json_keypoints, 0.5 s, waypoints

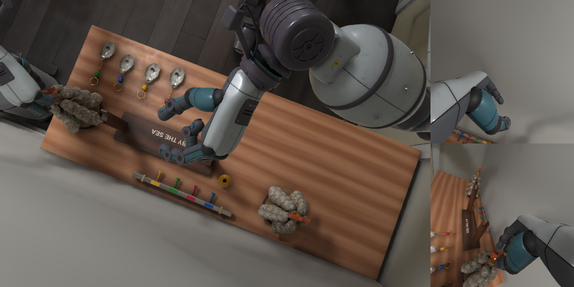R 701 -437 290, -1 0 -100, 66 75 0, 19, tips 21 38 154, 33 78 155, 9 78 154. L 696 -87 549, 33 -74 -59, -92 -40 -1, 20, tips 22 -30 154, 23 -87 155, 9 -54 93. Base. Camera 730 10 1166, -7 -3 -100, -36 93 0
{"right": {"points": [702.2, -437.4, 410.2, 688.6, -452.0, 290.3, 714.3, -422.5, 290.1], "thumb": [21.3, 38.4, 153.5], "index": [33.3, 77.6, 154.8], "middle": [9.5, 78.2, 154.2]}, "left": {"points": [656.4, 1.1, 619.8, 677.2, -95.4, 548.7, 714.3, -79.3, 549.2], "thumb": [21.8, -29.7, 153.5], "index": [22.7, -86.8, 154.7], "middle": [8.7, -54.2, 92.9]}, "base": [0.0, 0.0, 0.000]}

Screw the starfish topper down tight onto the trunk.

{"right": {"points": [702.0, -438.0, 398.1, 693.9, -446.3, 278.1, 708.8, -429.3, 278.1], "thumb": [21.3, 43.5, 152.6], "index": [33.4, 66.8, 154.9], "middle": [9.5, 68.2, 154.3]}, "left": {"points": [656.1, 1.3, 620.0, 677.0, -95.3, 549.0, 713.9, -79.3, 549.5], "thumb": [21.8, -29.8, 153.5], "index": [22.6, -86.0, 154.6], "middle": [8.6, -54.3, 93.1]}, "base": [0.1, 0.1, 0.000]}
